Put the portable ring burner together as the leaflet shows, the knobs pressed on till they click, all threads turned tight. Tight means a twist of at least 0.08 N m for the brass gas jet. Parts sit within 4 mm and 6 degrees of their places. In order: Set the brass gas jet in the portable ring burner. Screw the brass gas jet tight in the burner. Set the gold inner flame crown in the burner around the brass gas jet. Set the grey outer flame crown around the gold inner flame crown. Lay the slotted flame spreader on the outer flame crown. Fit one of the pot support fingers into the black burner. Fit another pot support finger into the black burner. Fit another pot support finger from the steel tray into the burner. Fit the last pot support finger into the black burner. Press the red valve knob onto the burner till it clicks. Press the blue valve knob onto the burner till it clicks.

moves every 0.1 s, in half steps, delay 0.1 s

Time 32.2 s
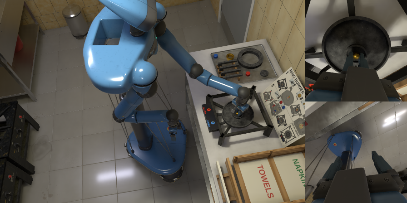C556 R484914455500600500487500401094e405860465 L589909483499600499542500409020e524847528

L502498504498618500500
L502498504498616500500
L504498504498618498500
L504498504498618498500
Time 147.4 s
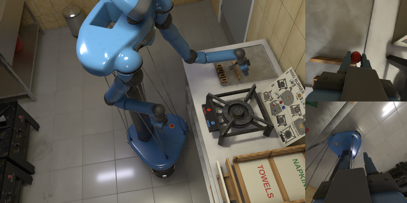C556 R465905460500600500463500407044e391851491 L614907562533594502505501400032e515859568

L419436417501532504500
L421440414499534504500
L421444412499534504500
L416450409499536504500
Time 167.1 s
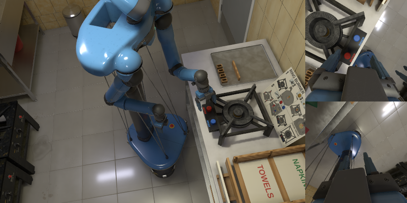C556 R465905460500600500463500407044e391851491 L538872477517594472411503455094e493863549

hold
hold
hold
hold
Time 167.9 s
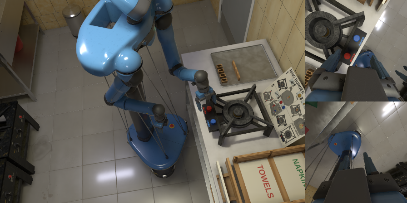C556 R465905460500600500463500407044e391851491 L538872477517595472411503455094e493863549

hold
hold
hold
hold
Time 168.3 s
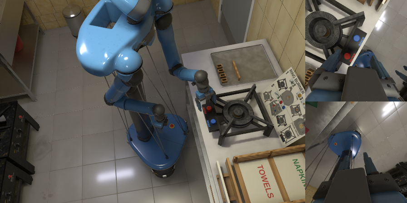C556 R465905460500600500463500407044e391851491 L538872477517595472411503455094e493863549

done
